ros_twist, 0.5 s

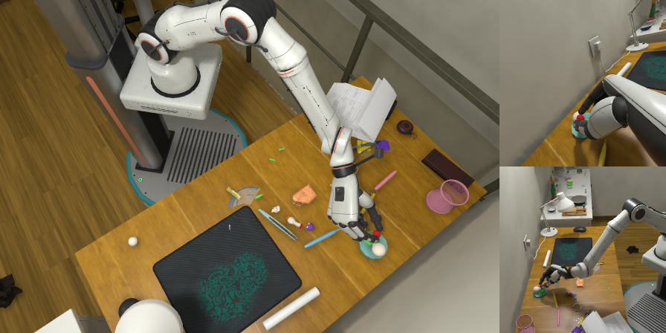R 762 -412 819, 75 -29 -59, -36 -93 0, 4, tips 22 48 176, 22 84 178, 9 62 104, -14 57 92, -30 56 84. Camera 437 -703 1759, -7 42 -91, 99 17 0

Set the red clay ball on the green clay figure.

twist: {linear: {x: 0.005, y: -0.004, z: -0.034}, angular: {x: -0.01, y: -0.02, z: 0.00}}
gripper: {position: 0.003}
thumb: {thumb_x: 0.000, thumb_y: 0.000, thumb_z: 0.000}
index: {index_x: 0.000, index_y: 0.000, index_z: 0.000}
middle: {middle_x: 0.000, middle_y: 0.000, middle_z: 0.000}
ring: {ring_x: 0.000, ring_y: 0.000, ring_z: 0.000}
little: {little_x: 0.000, little_y: 0.000, little_z: 0.000}
